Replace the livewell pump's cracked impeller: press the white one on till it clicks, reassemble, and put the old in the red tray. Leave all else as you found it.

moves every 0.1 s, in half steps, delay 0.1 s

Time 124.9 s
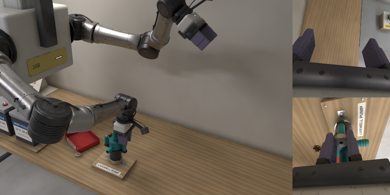C529 R485669450500600500457500410022e438601387 L556558447573557463455500411094e509586524

R500500500500554500500
R501500499500580500500
R500500500500596500500e494516500
R501500499500602500500
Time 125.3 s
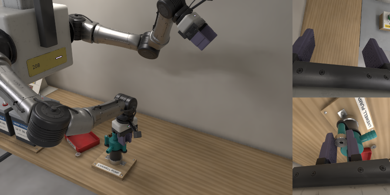C529 R485669450500600500427500432022e437604387 L556558447573557463455500411094e509586524

R500500500500598500500
R501500499500574500500
R500500500500548500500
R501500499500536500500
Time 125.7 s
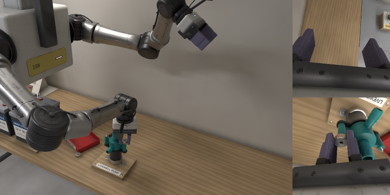C529 R485669450500600500400500498022e435608387 L556558447573557463455500411094e509586524

R500500500500534500500
R501500499500534500500
R500500500500534500500
R500500500500534500500
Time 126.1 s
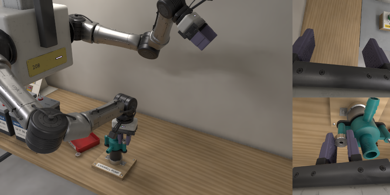C529 R485669450500600500402500521022e434610387 L556558447573557463455500411094e509586524

R500500500500532500500
R501500499500532500500e499502501
R501500499500534500500
R500500500500534500500
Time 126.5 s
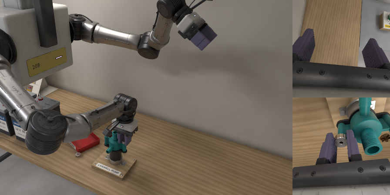C529 R485669450500600500412500548022e433612387 L556558447573557463455500411094e509586524

R500500500500538500500
R500498500500564500500
R500498500500590500500
R500498500500600500500e490524505
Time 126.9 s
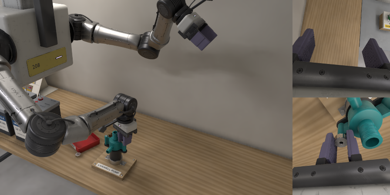C529 R485669450500600500439500579022e432614388 L556558447573557463455500411094e509586524

R501498499500598500500
R501498499500574500500
R500498500500548500500
R500498500500538500500
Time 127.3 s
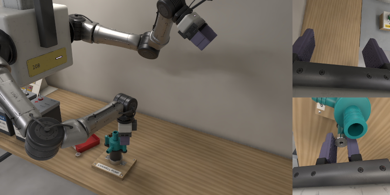C529 R485669450500600500497500600022e430620389 L556558447573557463455500411094e509586524

R501500499500492500500
R501500499500476500500
hold
hold
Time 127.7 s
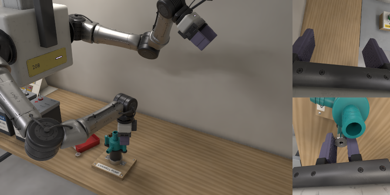C529 R485669450500600500497500600022e430620390 L556558447573557463455500411094e509586524

hold
R501500499500526500500
R501500499500552500500
R501500499500540500500
R501500499500516500500
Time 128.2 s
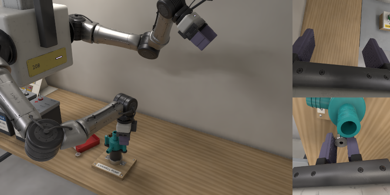C529 R485669450500600500515500599022e429622390 L556558447573557463455500411094e509586524

hold
hold
R500500500500526500500
R500500500500544500500
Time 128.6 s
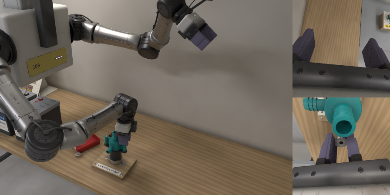C529 R485669450500600500521500598022e429622391 L556558447573557463455500411094e509586524

R500500500500534500500
hold
hold
R500500500500504500516
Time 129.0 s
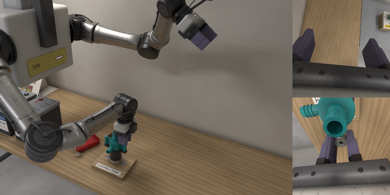C529 R485669450500600500540500591022e428625391 L556558447573557463455500411094e509586524

hold
hold
hold
hold
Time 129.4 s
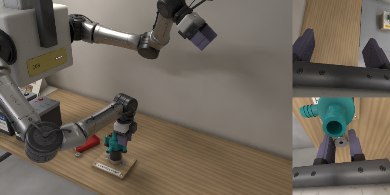C529 R485669450500600500541500591033e428625391 L556558447573557463455500411094e509586524

R500500500
R500496500500498500500
R497472500500492500500
R493446502500482500500e512470487
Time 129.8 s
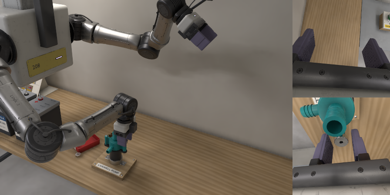C529 R485668450500600500541500591038e428625391 L556558447573557463455500411094e509586524

R476436505500462500500e510462477
R455440510500444500500
R430462517500434500500
R410490524500432500500
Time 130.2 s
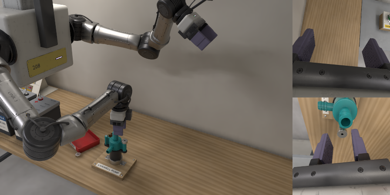C529 R478655452501600500509500600038e430618387 L556558447573557463455500411094e509586524

R403518525499434501500
R403538525499434501500
R408552524500432503500
R412560522501432501500
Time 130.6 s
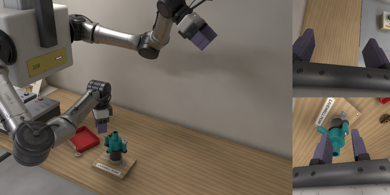C529 R457660457500600499459501591038e425619383 L556558447573557463455500411094e509586524

R417568522500434500500e480520498
R424574520500434500500
R431580518501434501500
R440584515500434503500
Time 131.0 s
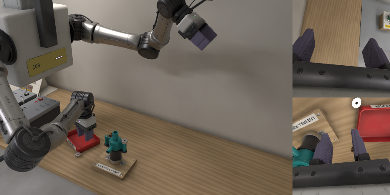C529 R440675461501600500419501559038e420624382 L556558447573557463455500411094e509586524

R452584510500436500500
R468578508500442500500
R482556505500460500500
R494534503500480500500
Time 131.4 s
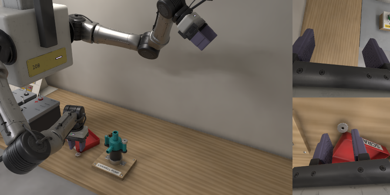C529 R430693464500600500401500517038e418629385 L556558447573557463455500411094e509586524

R500516500
R500504500500498500500
hold
hold
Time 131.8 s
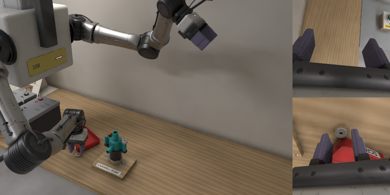C529 R430696464500600500401500511038e418630386 L556558447573557463455500411094e509586524

R503518500500502500503
R503536500e499510507
R500536503
R499524501
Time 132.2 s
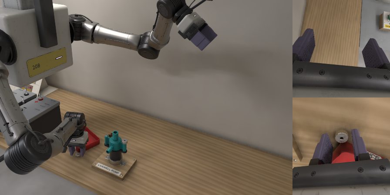C529 R430700464500600500401500512039e418631387 L556558447573557463455500411094e509586524

R500512500
hold
hold
hold
hold
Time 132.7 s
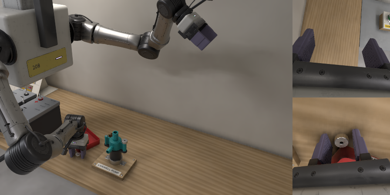C529 R430703464500600500401500512041e418632388 L556558447573557463455500411094e509586524

hold
R500500500500500500460
hold
hold
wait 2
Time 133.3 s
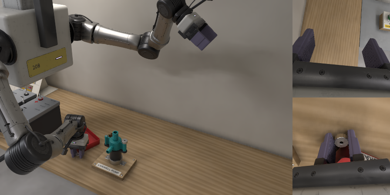C529 R430703464500600500401500512023e418632388 L556558447573557463455500411094e509586524

hold
R500486500500498500500
R501464499500494500500
R507442498500474500500
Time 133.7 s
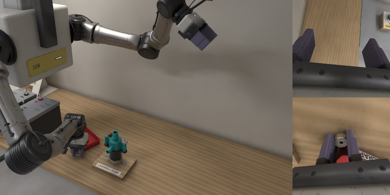C529 R430701464500600500401500511022e418632387 L556558447573557463455500411094e509586524

R513428498500442500500
R522420496500416500500
R531420496500402500500
R539424496500398500500
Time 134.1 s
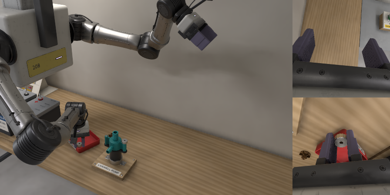C529 R434685464501600500407501463022e427619385 L556558447573557463455500411094e509586524

R546430494500396503500
R552434494499396501500
R556436492500396500500
R562442492500394500500
